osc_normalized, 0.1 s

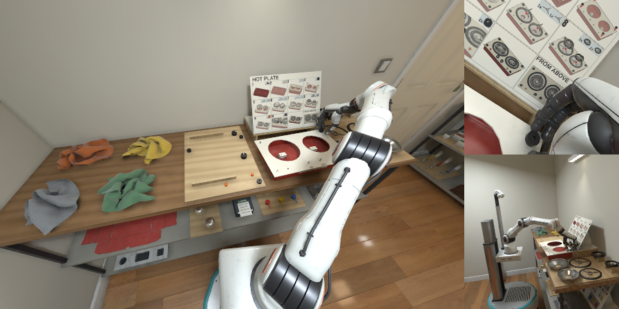R 704 -444 93, 0 0 -100, 99 14 0, 28, tips 21 43 177, 35 94 179, 9 91 178, -14 57 94, -30 56 84. Base. Head -5 45. Camera 23 148 622, 70 -6 -71, -9 -100 0

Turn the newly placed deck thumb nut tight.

[0.040, 0.033, 0.002, 0.000, 0.000, 0.000, 0.64, 0.000, 0.000, 0.000, 0.000, 0.000, 0.000, 0.000, 0.000, 0.000, 0.000, 0.000, 0.000, 0.000, 0.000, 0.000, 0.000, 0.000, 0.000, 0.000, 0.000]
